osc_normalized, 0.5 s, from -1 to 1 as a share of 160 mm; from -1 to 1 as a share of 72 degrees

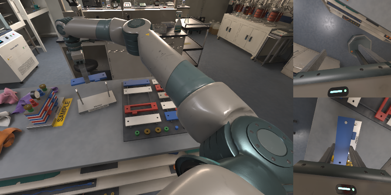R 791 -229 167, 0 0 -100, -95 32 0, 55. L 385 379 380, -1 -1 -100, 0 -100 1, 128. Base. Head -43 42. Camera 117 -56 577, 53 -51 -68, -69 -73 0

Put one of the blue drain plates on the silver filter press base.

[-0.213, 0.065, -0.006, -0.001, 0.000, 0.007, 0.33, 0.002, 0.002, -0.001, 0.000, 0.000, 0.000, -1.00, 0.000, 0.000, 0.000, 0.000, 0.000]
